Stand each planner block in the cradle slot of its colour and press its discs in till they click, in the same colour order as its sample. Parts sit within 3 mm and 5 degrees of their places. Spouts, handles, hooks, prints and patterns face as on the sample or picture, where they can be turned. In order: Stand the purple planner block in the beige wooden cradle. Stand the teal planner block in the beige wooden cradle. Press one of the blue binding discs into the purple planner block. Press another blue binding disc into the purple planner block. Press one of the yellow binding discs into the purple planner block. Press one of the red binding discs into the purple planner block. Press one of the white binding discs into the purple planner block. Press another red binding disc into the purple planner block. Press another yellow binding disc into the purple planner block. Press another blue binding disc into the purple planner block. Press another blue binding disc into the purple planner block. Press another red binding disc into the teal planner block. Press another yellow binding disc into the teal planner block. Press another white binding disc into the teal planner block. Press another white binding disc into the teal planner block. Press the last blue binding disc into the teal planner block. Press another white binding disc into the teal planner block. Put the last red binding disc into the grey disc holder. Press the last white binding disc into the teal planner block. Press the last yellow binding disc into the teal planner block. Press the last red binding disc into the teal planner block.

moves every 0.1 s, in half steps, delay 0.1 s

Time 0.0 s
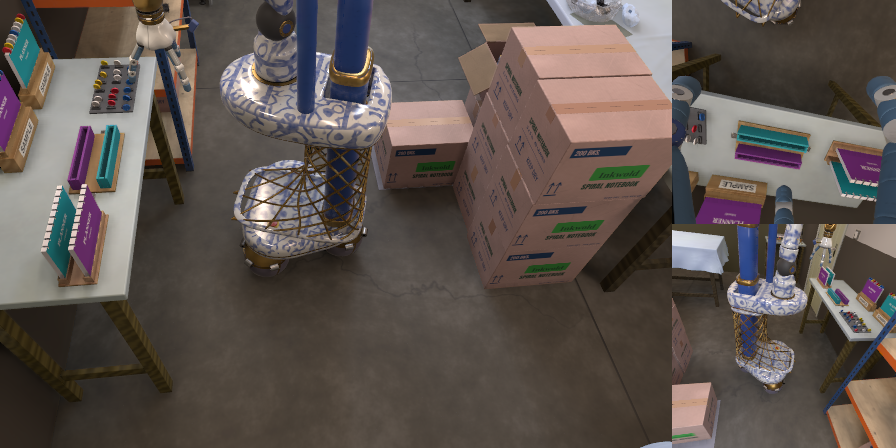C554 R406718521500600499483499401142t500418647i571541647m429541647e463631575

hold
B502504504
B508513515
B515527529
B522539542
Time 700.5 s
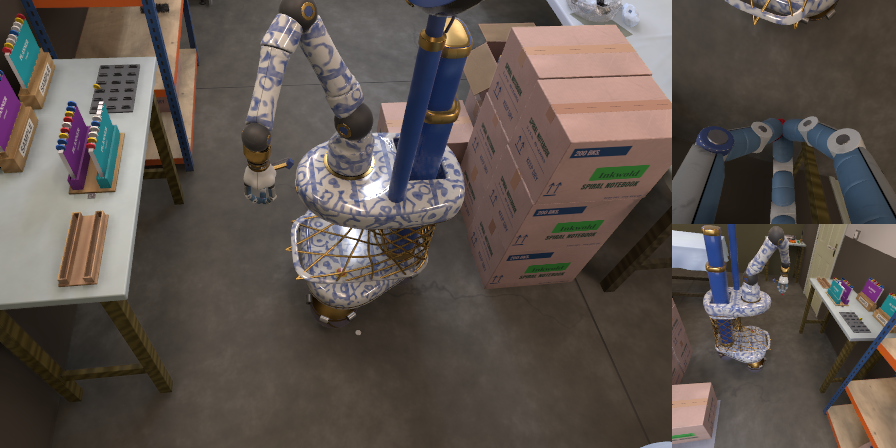C554 R464800490500600500493500400000t500490645i506503645m493503646e490686548

R475454576500494500500
R474454577503494499500
R474454577503496499500
R474452577500496500500
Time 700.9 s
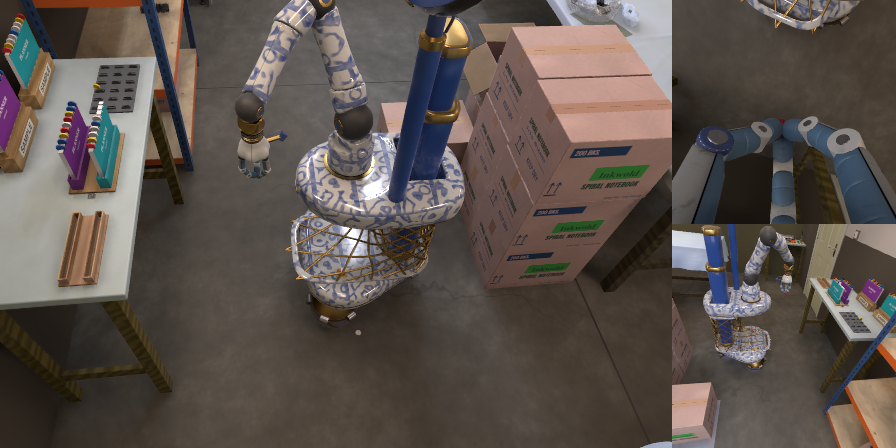C554 R459790506500600500498500400000t500490645i506503645m493503646e501685562

R472452576500496500500
R475456571501494498500
R479462561
R482472547502498501500
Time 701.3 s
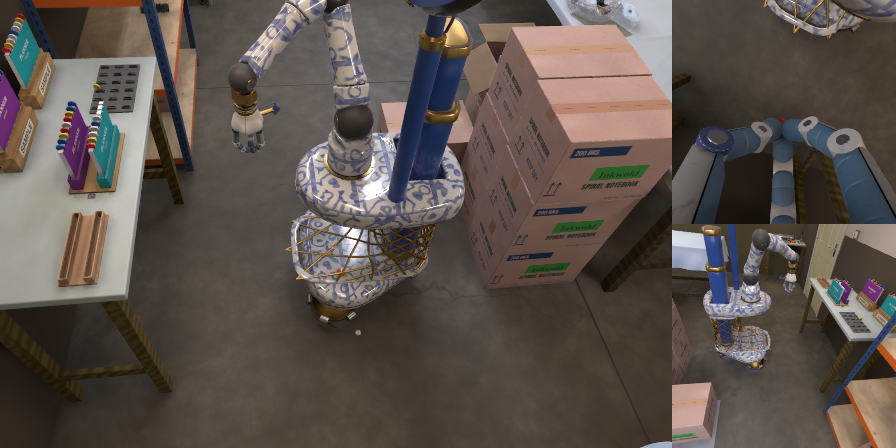C554 R454780522500600499501499400000t500490645i506503645m493503646e510689573

R487482531502498501500
R494490515
hold
hold
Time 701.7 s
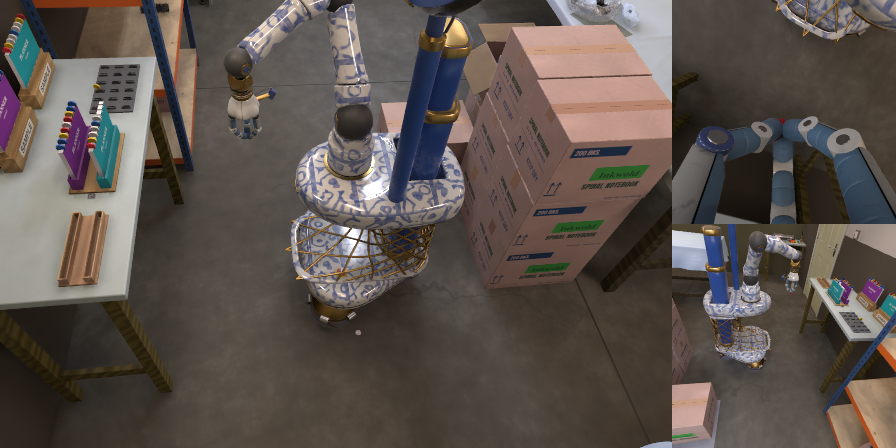C554 R451776529500600500503500400000t500490645i506503645m493503646e513691577

hold
R500498500
R500488500e497492505
R500476500e497480505
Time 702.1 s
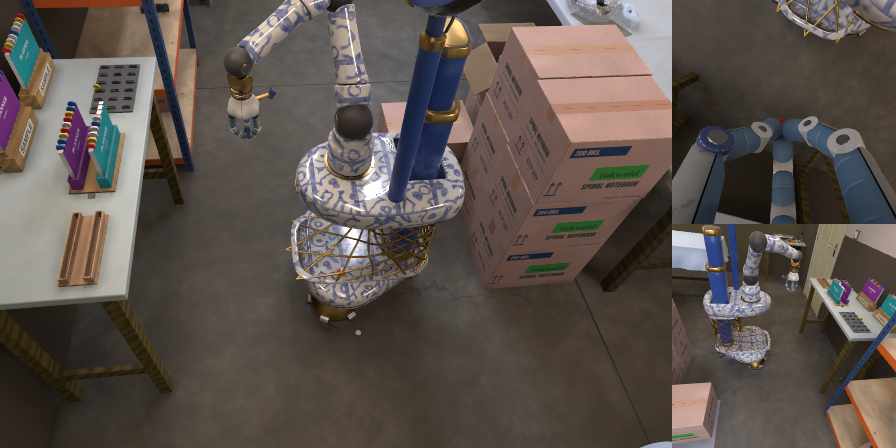C554 R451776529500600500503500400000t500490645i506503645m493503646e513690577

R500466500e497464501
R500456500e501458498
R500444500e504456500
R500448500e503458499
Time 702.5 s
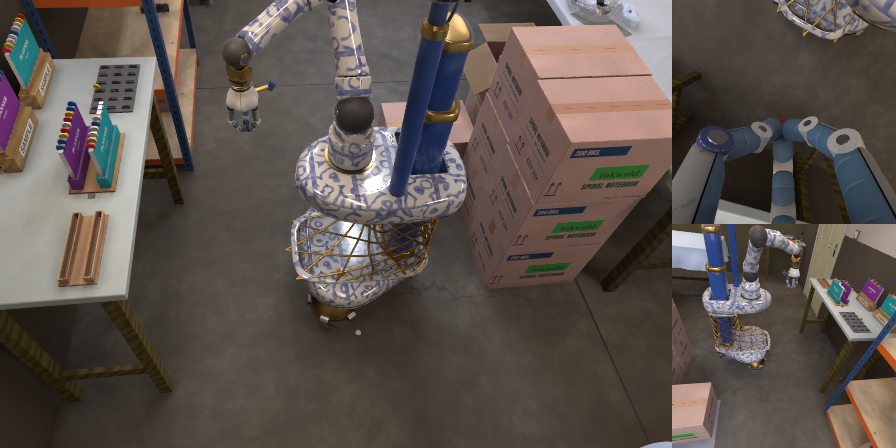C554 R451767529500600500503500400000t500490645i506503645m493503646e512684578

R500456500e500458500
R500460500e500458500
R500460500e500458500
R500460500e500458500
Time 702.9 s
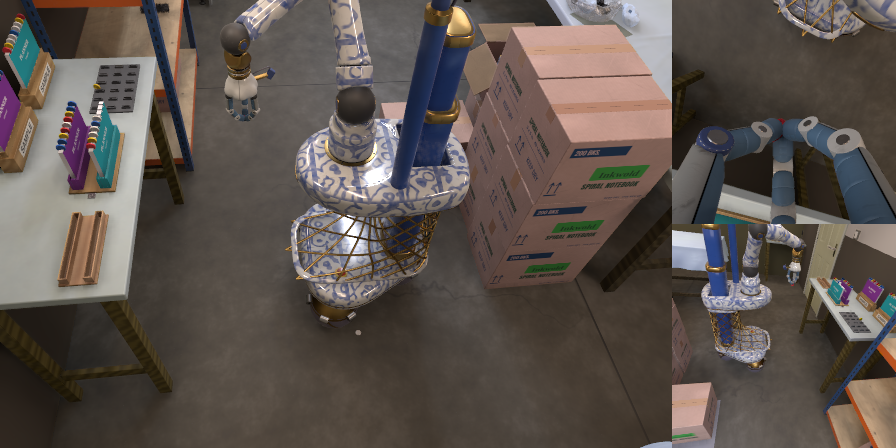C554 R451758529500600500503500400000t500490645i506503645m493503646e513675578

R500458500e500458500
R500458500e500458500
R500458500e500458500
R500460500e500458500
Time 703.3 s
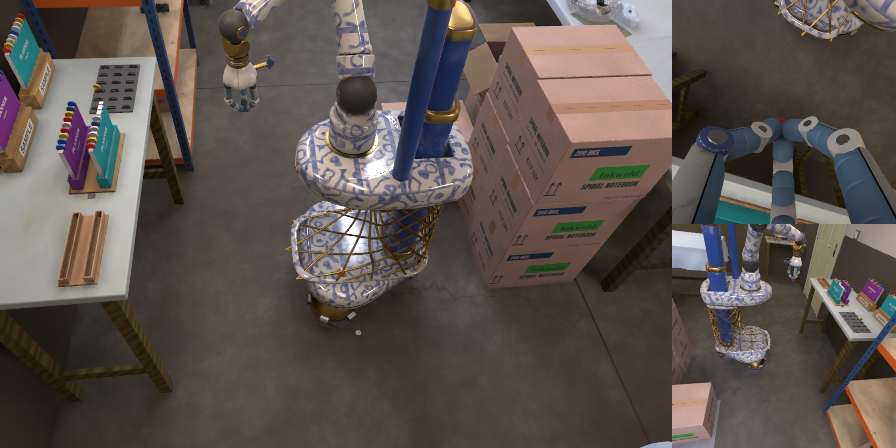C554 R451749529500600500503500400000t500490645i506503645m493503646e513667578

R500460500e499458502
R500456500e500458500
R500458500e500458500
R500458500e500458500
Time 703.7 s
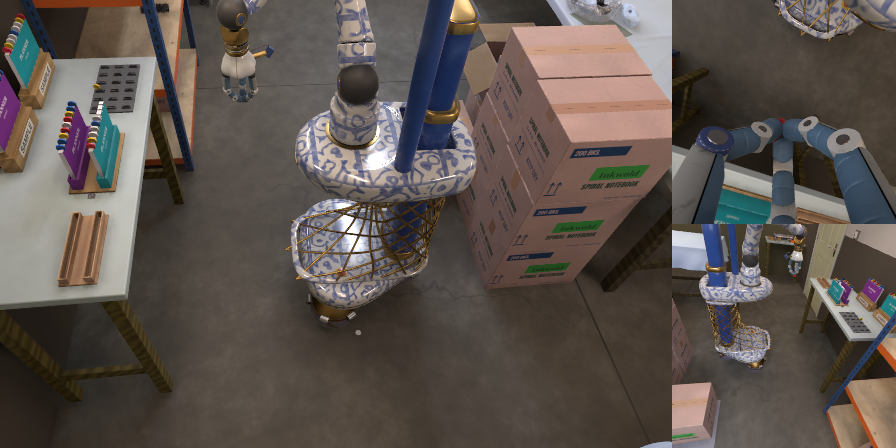C554 R451740529500600500503500400000t500490645i506503645m493503646e513658578

R500462500e497458501
R500468500e496458500
R500480500e496470500
hold
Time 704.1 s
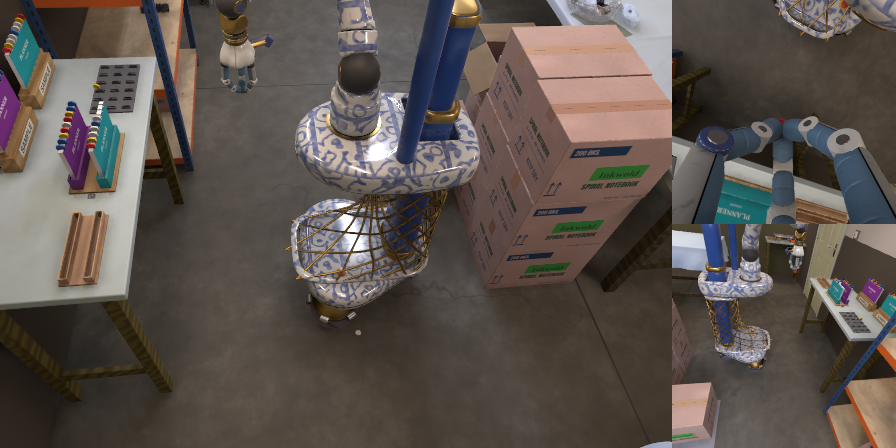C554 R451733529500600500503500400000t500490645i506503645m493503646e512649578

hold
hold
hold
hold
B500495500
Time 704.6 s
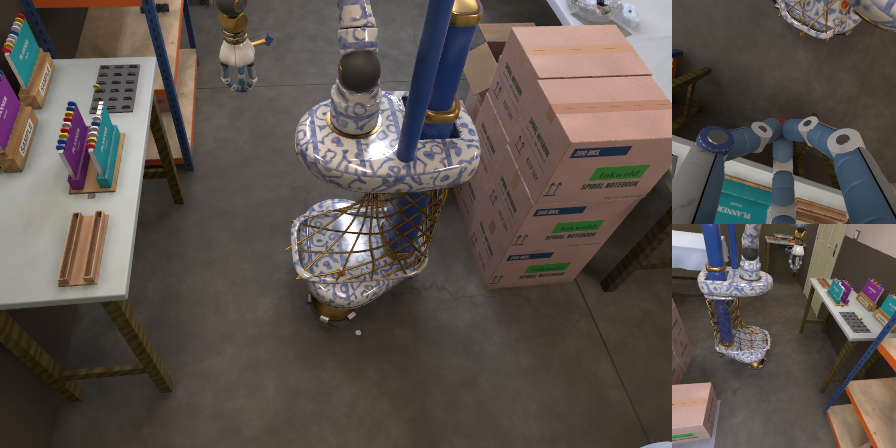C554 R451733529500600500503500400000t500490645i506503645m493503646e512648578

B500484500
B500471500
B500462500
B500460500
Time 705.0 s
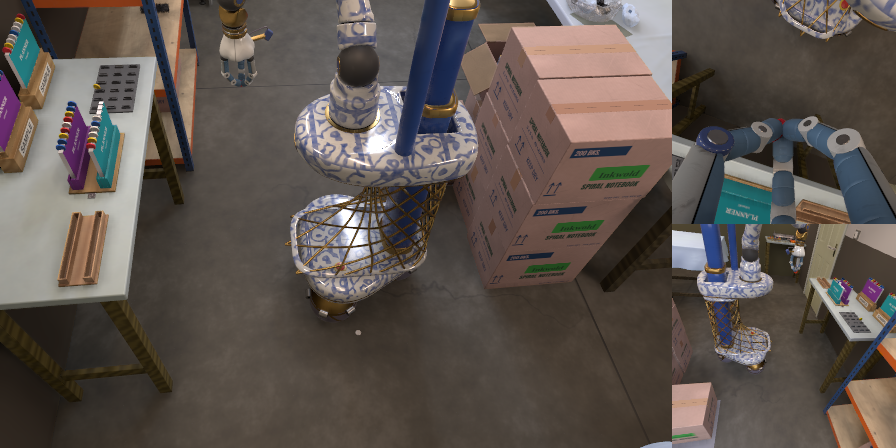C554 R450733537500600500503500400000t500490645i506503645m493503646e511648584

B500465500
B500476500
hold
B503499500
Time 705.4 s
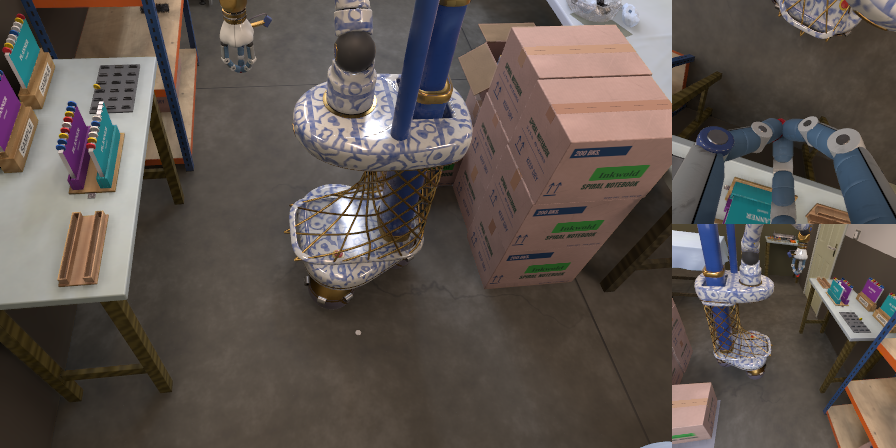C554 R448733550500600500503500400000t500490645i506503645m493503646e510648598

B509501500
B516500500
B522500499
B528500499
